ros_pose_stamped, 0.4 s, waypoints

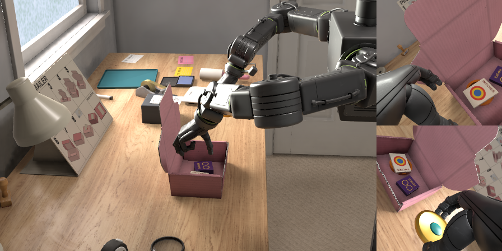R 423 -172 904, -18 -7 -98, 91 36 -20, 47, tips 12 8 104, 20 67 105, 5 68 105, -9 36 47, -18 35 42. L 482 132 911, -14 -18 -97, -98 15 12, 65, tips 12 0 105, 20 -78 106, 5 -78 105, -8 -34 55, -18 -33 50. Base. Camera 306 1399 1590, 14 -89 -43, -99 -14 -2
right_pose: {position: {x: 0.4235, y: -0.1724, z: 0.9040}, orientation: {x: -0.560, y: -0.823, z: 0.082, w: 0.056}}
right_gripper: {position: 0.0473}
right_thumb: {thumb_x: 0.0117, thumb_y: 0.0078, thumb_z: 0.1044}
right_index: {index_x: 0.0199, index_y: 0.0673, index_z: 0.1052}
right_middle: {middle_x: 0.0051, middle_y: 0.0682, middle_z: 0.1051}
right_ring: {ring_x: -0.0086, ring_y: 0.0357, ring_z: 0.0468}
right_little: {little_x: -0.0183, little_y: 0.0354, little_z: 0.0424}
left_pose: {position: {x: 0.4819, y: 0.1315, z: 0.9115}, orientation: {x: 0.653, y: -0.748, z: 0.022, w: 0.116}}
left_gripper: {position: 0.0654}
left_thumb: {thumb_x: 0.0124, thumb_y: -0.0003, thumb_z: 0.1045}
left_index: {index_x: 0.0202, index_y: -0.0784, index_z: 0.1056}
left_middle: {middle_x: 0.0051, middle_y: -0.0781, middle_z: 0.1053}
left_ring: {ring_x: -0.0082, ring_y: -0.0341, ring_z: 0.0555}
left_little: {little_x: -0.0179, little_y: -0.0329, little_z: 0.0501}
base: {forward: 0.0000, left: 0.0000, turn_left: 0.000}

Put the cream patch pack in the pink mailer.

right_pose: {position: {x: 0.4779, y: -0.0479, z: 0.8608}, orientation: {x: -0.623, y: -0.781, z: 0.037, w: 0.028}}
right_gripper: {position: 0.0330}
right_thumb: {thumb_x: 0.0135, thumb_y: 0.0347, thumb_z: 0.0994}
right_index: {index_x: 0.0188, index_y: 0.0552, index_z: 0.1033}
right_middle: {middle_x: 0.0045, middle_y: 0.0560, middle_z: 0.1023}
right_ring: {ring_x: -0.0087, ring_y: 0.0359, ring_z: 0.0465}
right_little: {little_x: -0.0179, little_y: 0.0354, little_z: 0.0424}
left_pose: {position: {x: 0.5288, y: 0.1869, z: 0.9652}, orientation: {x: 0.673, y: -0.705, z: 0.095, w: 0.203}}
left_gripper: {position: 0.0653}
left_thumb: {thumb_x: 0.0125, thumb_y: 0.0001, thumb_z: 0.1046}
left_index: {index_x: 0.0202, index_y: -0.0783, index_z: 0.1056}
left_middle: {middle_x: 0.0051, middle_y: -0.0780, middle_z: 0.1053}
left_ring: {ring_x: -0.0083, ring_y: -0.0342, ring_z: 0.0556}
left_little: {little_x: -0.0175, little_y: -0.0333, little_z: 0.0499}
